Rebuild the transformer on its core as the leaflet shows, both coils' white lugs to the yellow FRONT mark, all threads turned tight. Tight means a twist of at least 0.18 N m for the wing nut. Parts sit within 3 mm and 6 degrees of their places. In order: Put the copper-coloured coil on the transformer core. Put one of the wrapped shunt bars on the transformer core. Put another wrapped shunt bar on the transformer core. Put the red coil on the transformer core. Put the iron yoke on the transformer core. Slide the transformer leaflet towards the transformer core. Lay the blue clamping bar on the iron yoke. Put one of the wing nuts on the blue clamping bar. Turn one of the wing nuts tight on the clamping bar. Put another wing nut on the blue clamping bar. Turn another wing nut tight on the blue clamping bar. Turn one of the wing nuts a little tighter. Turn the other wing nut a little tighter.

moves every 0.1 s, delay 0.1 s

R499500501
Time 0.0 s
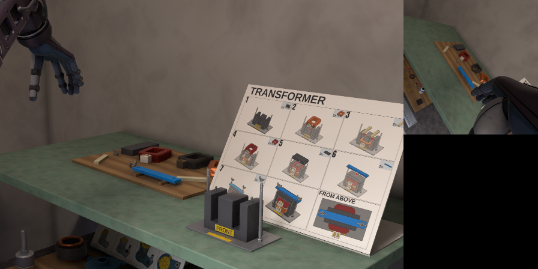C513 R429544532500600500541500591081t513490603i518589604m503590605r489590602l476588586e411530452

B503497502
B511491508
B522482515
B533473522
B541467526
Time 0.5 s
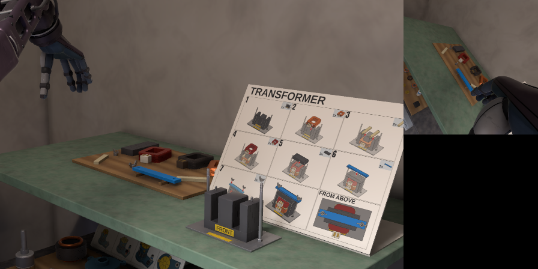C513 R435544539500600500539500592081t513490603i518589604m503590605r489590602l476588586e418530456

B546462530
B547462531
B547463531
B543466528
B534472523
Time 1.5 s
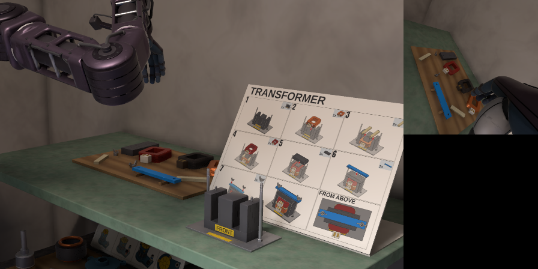C513 R468545578500600500524500597081t513490603i518589604m503590605r489590602l476588586e465530495

hold
hold
hold
hold
hold
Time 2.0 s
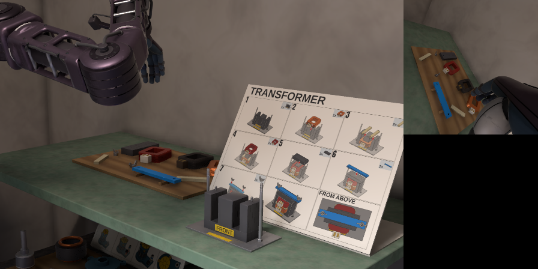C513 R468545577500600500524500597081t513490603i518589604m503590605r489590602l476588586e464530495

Rt500499500i500501500
Rt500494498i500507497m500504498r500502499
Rt499487494i500513493m500511494r500508496l500504497
Rt500483489i500517488m500516490r500515491l499508494
Rt499486489i500515488m500515489r500515489l498514488
Rt499492492m500511491r500510492l498515486
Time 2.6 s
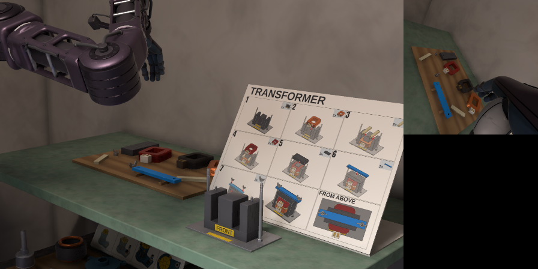C513 R468545577500600500524500597081t512477598i518601599m503600600r489598598l477590584e464530495

Rr500507494
Rt500498498l499505494
Rt502499498r500503498
R502502505501500499500t501504503i500495504m500495504r500495504l501496505
R508506511502500496500t501504504r500495504
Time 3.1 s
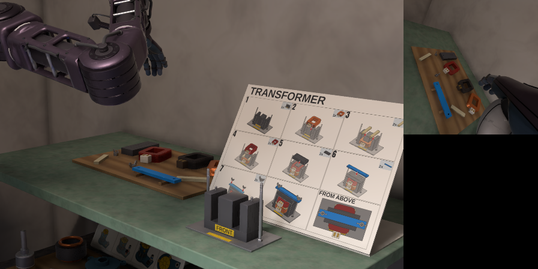C513 R468545577500600500524500597081t512469589i518610590m503611591r489610588l474605570e464530495

R517511520504500493500i500495504m500495504r500495504e505509509
R524517529507500490500t500502502i500496503m500496503r500497503l501498503e506516513
R529521536509501487500e507523518
R532525540510501485500t500502501e506524518
R533527540510501485500t500501501i500501500r500499500e505523519
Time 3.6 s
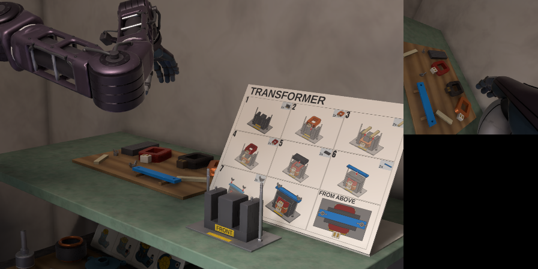C513 R477551588512599508524489596081t513474594i518603596m503604596r489604594l476600576e467535500

R532529540510501486500t500503502i500498501m500499501e505517517
R532531539510501489500t500500501i500499500
R532533539508502491500t500502501i500498501
R532534540507502494500t500500499i500501500
R531533540505502497500t500500499
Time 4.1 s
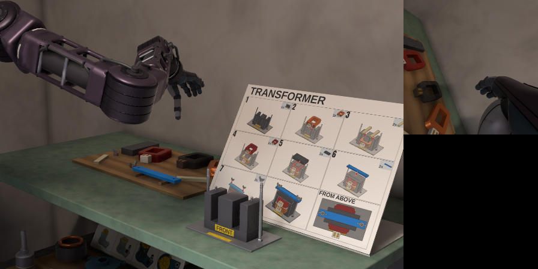C513 R494565607531592522522470593081t513476596i518601596m503602597r489603594l476599576e471541510

R529532538503502501500t500499500
R525528533501503504500
R523525528499504505500
R521523524495504508500e506506536
R518522522492505513500
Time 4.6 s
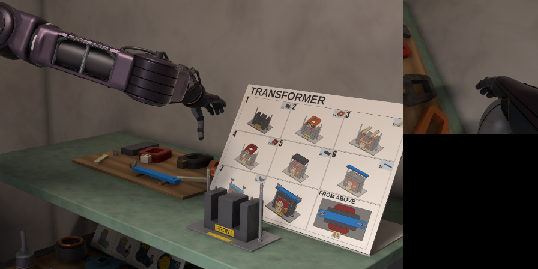C513 R507580624530592524527468591081t513476596i518602596m503602598r489603594l476599576e479536527

R513521520490504516500
R510521518489504517500
R506519514490503514500
R504517511491503512500
R502515506494502508500
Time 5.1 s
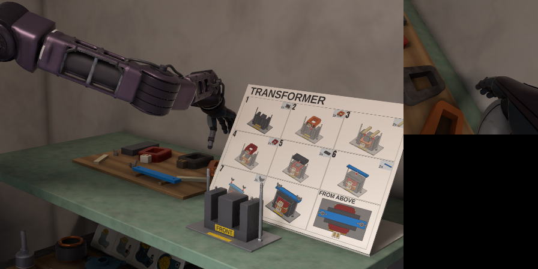C513 R514591633508600506539491592081t513476596i518602596m503602598r489603594l476599576e477545546

R501514503497502504500
R499510501499501501500
R499505500
hold
hold
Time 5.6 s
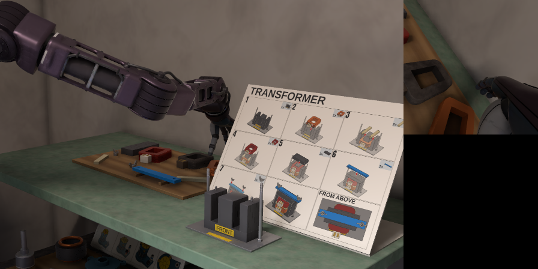C513 R514597634500600500541500591081t513476596i518602596m503602598r489603594l476599576e475548553

hold
hold
hold
R498498499
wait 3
R499507499
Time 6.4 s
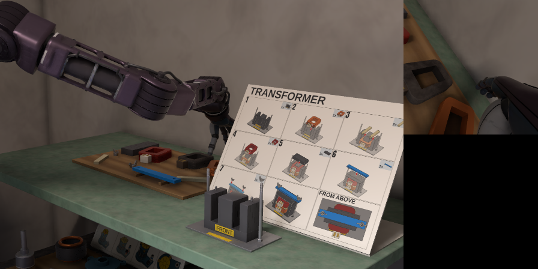C513 R514597634500600500541500591081t513476596i518602596m503602598r489603594l476599576e476548553

R500515498
R499521498499500500500
R499522498
R499519499
R499515500
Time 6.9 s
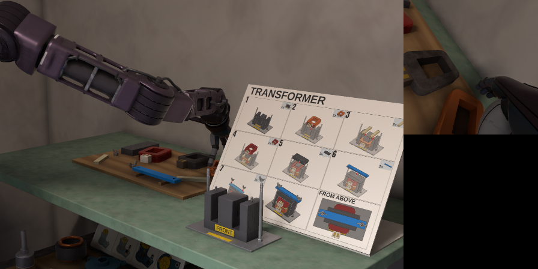C513 R515605633500600499541501591081t513476596i518602596m503602598r489603594l476599576e474551554

R499510500
R499507500
hold
hold
hold
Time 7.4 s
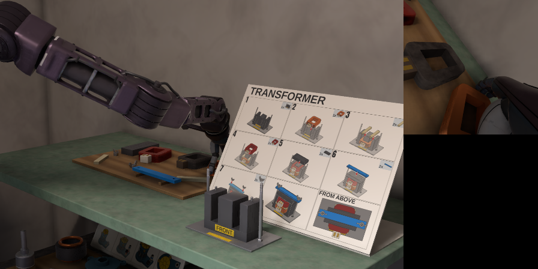C513 R515610634500600499541501591081t513476596i518602596m503602598r489603594l476599576e473553556

Rt502499501i501495504m500495505r499495504
Rt503505504i501491505m500490504r500488505
Rt499513507i500487506m500488504r500487505
Rt497517506i500487505m500486503r500487504
Rt496522506i500487504m500498503r500498502
Rt497523503i500486503m500490503r501491502
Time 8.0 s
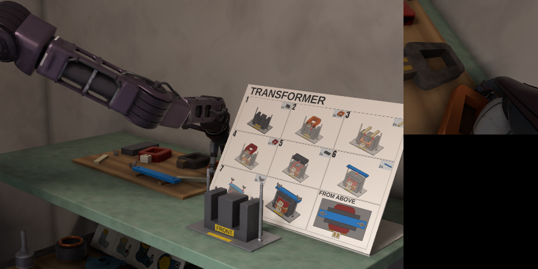C513 R515609634500600499541500591081t513486602i518590603m503592602r489590600l476599576e473553556

Rt495525502i499486502m500486501r501487502
Rt494525501m500486501
Rt493527501r502491502
Rt494529502i499490502m499489501
Rr502492501
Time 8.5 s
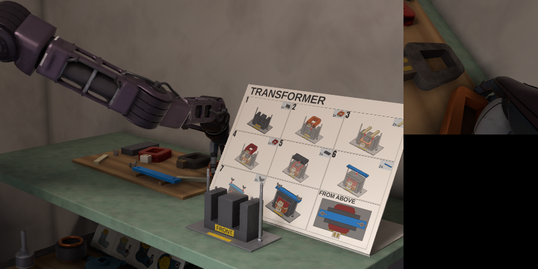C513 R515609634500600500541500591081t508490602i518586604m504590604r488586601l476599576e473553555

Rt498528502
hold
R499499499
R499497500
R499493500
R499489500
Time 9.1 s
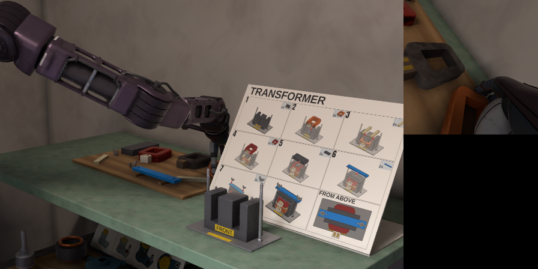C513 R514609633500600500541500591081t507492603i518588603m504592603r488588601l476600576e473553555

R499483500
R499477500
R499466500
R499456500
R499448500
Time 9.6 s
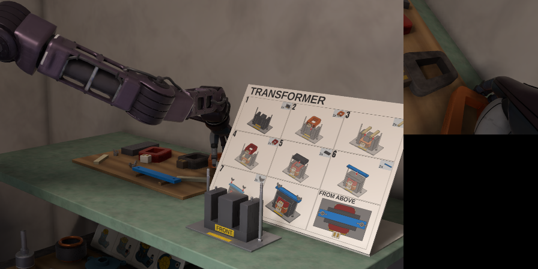C513 R515602634500600499541501591081t508492603i519588603m503593603r488588601l476600576e475550553

R498445500
R498443499
R499442499
R499442500
R499443500
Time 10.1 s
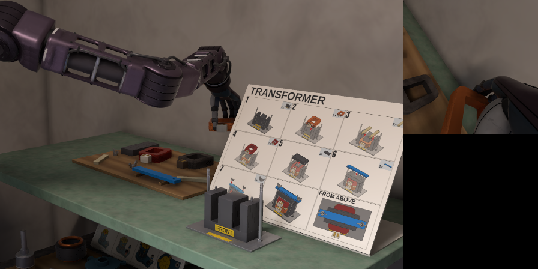C513 R515576633500600499541500591081t508492603i518588603m503593603r488588601l476600576e479540551

R499442500e506474506
R498443500e506469505
R499449499e505470506
R499458499e502477504
R499472499e501486505
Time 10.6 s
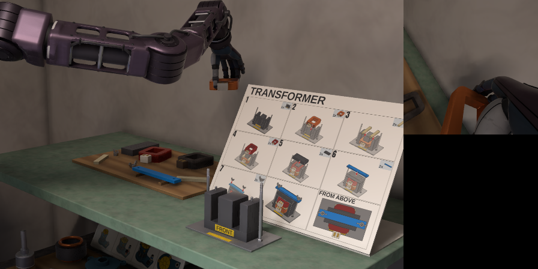C513 R515550634500600499541501591081t508492603i518588603m503593603r488588601l476600576e482528554

R498485499e501492503
hold
hold
hold
hold
hold
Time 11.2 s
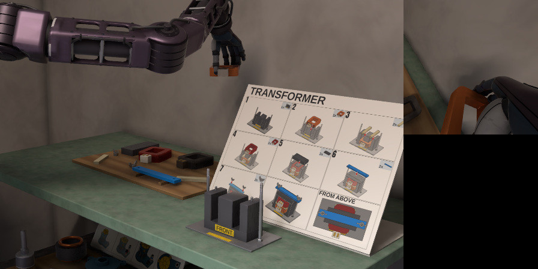C513 R515543634500600499541501591081t508492603i518588603m503593603r488588601l476600576e482524555

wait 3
B500501497
B500504490
R497497499 B501508478
B502513466
B503517455
B503520446
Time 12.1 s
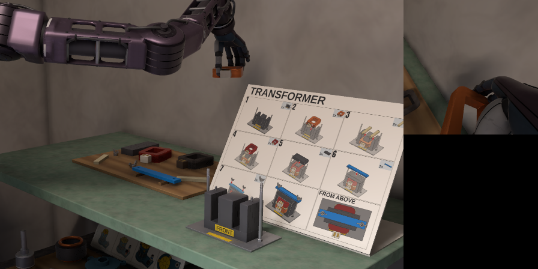C513 R517543626500600499546501589081t508492603i518588603m503593603r488588601l476600576e480524549

B504523437
B505526430
B505527426
B505529421
B506529421
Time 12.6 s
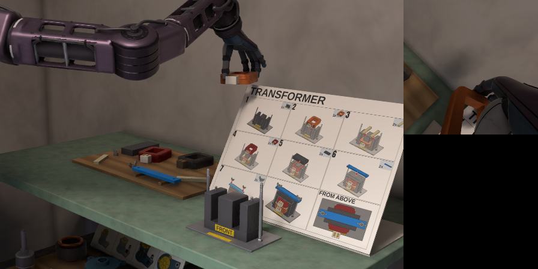C513 R523543593500600499566501575081t508492603i518588603m503593603r488588601l476600576e468524527

B506529421
B506529422
B505528425
B504525432
B504523438
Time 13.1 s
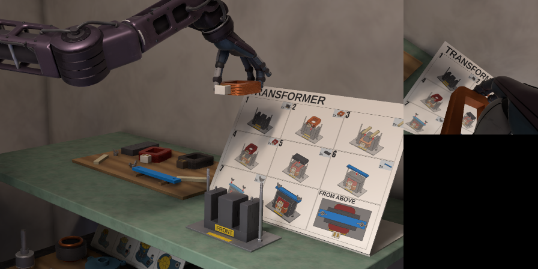C513 R518543552500600500585501553081t508492603i518588603m503593603r488588601l476600576e448524505

B503519449
B503515458
B502511468
B501508480
hold
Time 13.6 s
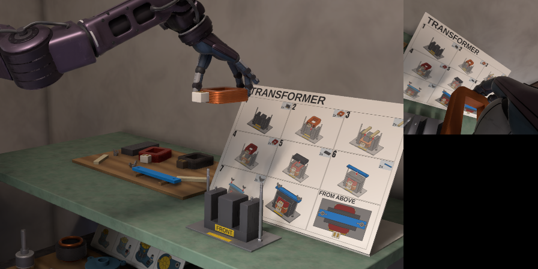C513 R510543528500600500593501537081t508492603i518588603m503593603r488588601l476600576e432524494

hold
hold
hold
hold
hold
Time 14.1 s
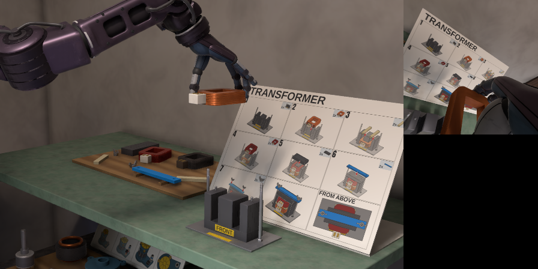C513 R509543526499600500593501536081t508492603i518588603m503593603r488588601l476600576e431524494

R498499501
R498504500e500506500
R498512500e500514500
R498519500e500521500
R498525501e500524499
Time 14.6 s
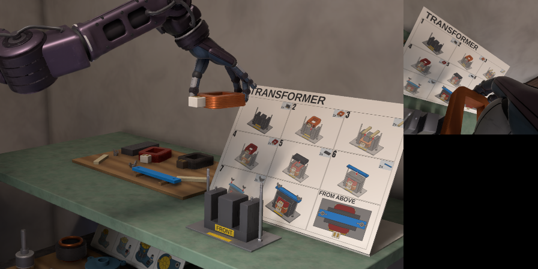C513 R509546526500600500593501536081t508492603i518588603m503593603r488588601l476600576e430526493

R498526501e499525499
R498523501e500524500
R498520500e500523500
R498521501e501523501
R499519500e500521500
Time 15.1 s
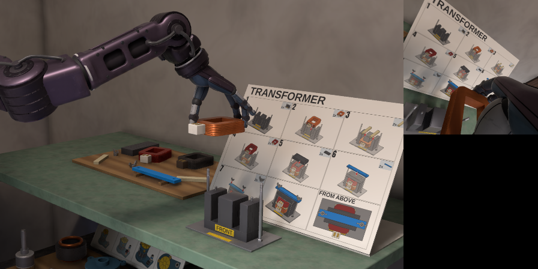C513 R509559527500600500593501536081t508492603i518588603m503593603r488588601l476600576e430538493

R499520501e501522501
R498521500e500524500
R498521501e500524500
R498519501e501523501
R498515501e502522502
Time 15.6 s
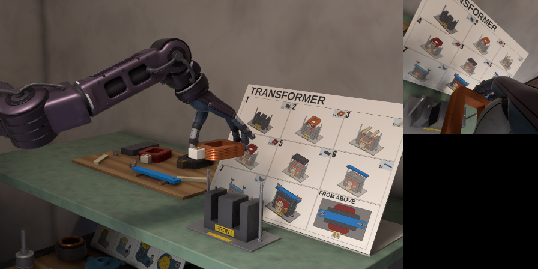C513 R509570527499600500593501536081t508492603i518588603m503593603r488588601l476600576e430549493

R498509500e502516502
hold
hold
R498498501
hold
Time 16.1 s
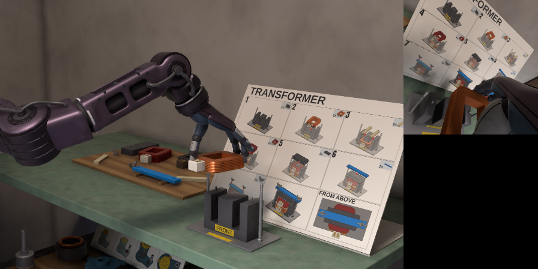C513 R509575526500600500593501536081t508492603i518588603m503593603r488588601l476600576e431556494

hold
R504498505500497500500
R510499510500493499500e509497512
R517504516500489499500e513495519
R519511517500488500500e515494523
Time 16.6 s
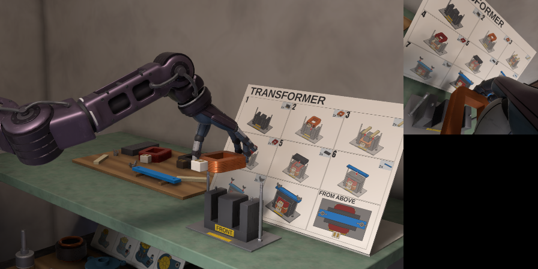C513 R511575528500600500592500540081t508492603i518588603m503593603r488588601l476600576e432556496

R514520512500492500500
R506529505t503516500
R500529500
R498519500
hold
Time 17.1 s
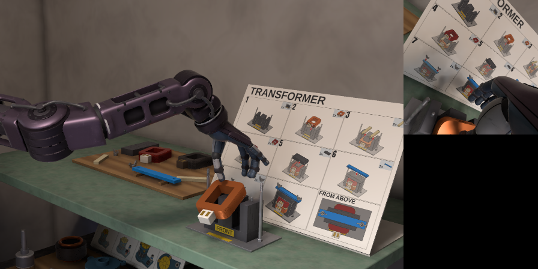C513 R517585533500600500587500550049t508517604i517576606m503580605r490578602l476600576e436557502

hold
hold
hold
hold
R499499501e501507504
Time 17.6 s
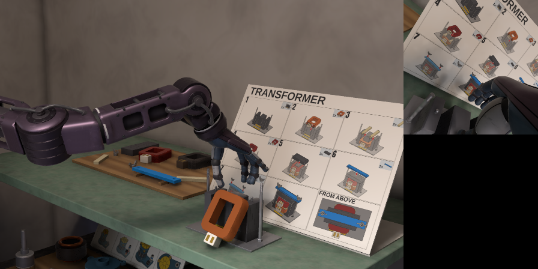C513 R517588533500600500587500550048t509518604i517576606m503580605r490578602l476600576e435558501

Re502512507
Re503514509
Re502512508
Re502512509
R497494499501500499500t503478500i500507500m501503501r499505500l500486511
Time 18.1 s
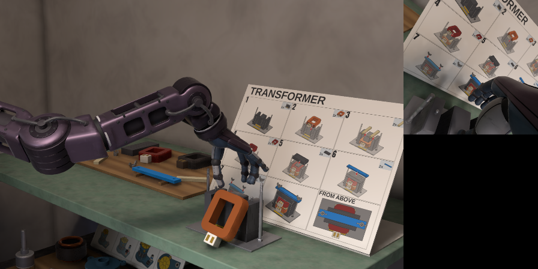C513 R517587533500600500587500549048t509518604i517576606m503580605r490578602l476600576e436562504

R495486497503500497500t504469498i500518496m501515498r499515498l500494505
R492482491507501493500t502470495i500520493m500517496r500515497l501499500
R489485486511501490500t501482494m500514495r500513496l501503497e479501466
R487493481513501488500t500490495r500508496l500505496e471504460
R486499479515501487500l499503498e465504458
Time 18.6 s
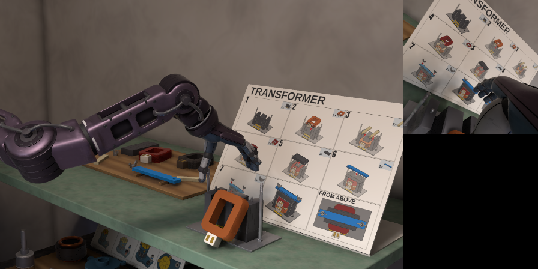C513 R514582529510599511587486548081t512484600i518597599m503597601r490595599l477593582e432565498

R486503479514501487500l499503498e465502462
R487503480513501488500e466493465
R488504483513501489500e470493472
R489507485513501489500e474514484
R490511485514501488500e476540496
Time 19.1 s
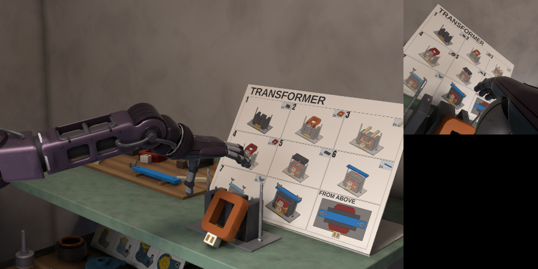C513 R509583520530590532581458540081t512481598i518598599m503599600r489599597l476596580e416563480

R492515485515502487500e478555506
R494518487515502486500
R495520491515502486500
R496519494514501486500
R496517496513501488500
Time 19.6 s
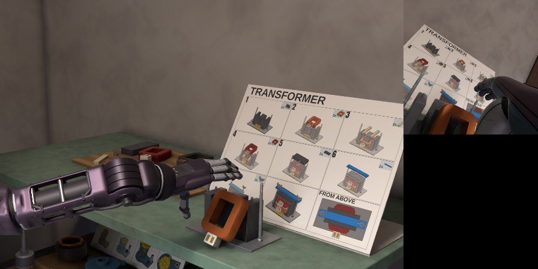C513 R507589514550570552570432524081t512481598i518598599m503599600r489599597l476596580e406586482

R498513497510501491500
R498510498507501493500
R499507498505500495500
R499504500503500497500
hold
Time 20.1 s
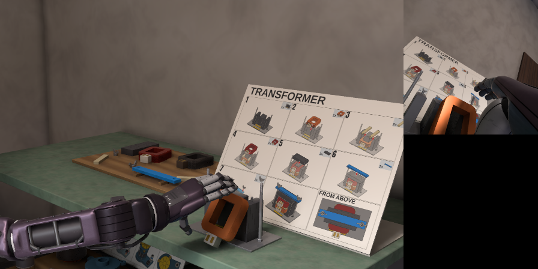C513 R506594513559554560560421513081t512481598i518598599m503599600r489599597l476596580e403600493

hold
hold
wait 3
R500500500
hold
hold
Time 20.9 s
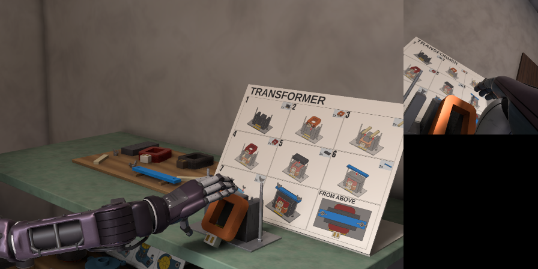C513 R506595513559554560560421512081t512481598i518598599m503599600r489599597l476596580e404601494

hold
R504502505t500498499i500502499m500502499r500502499l500502498
R508506510
R510509513501499500500r500502499
R510509513
R508507511
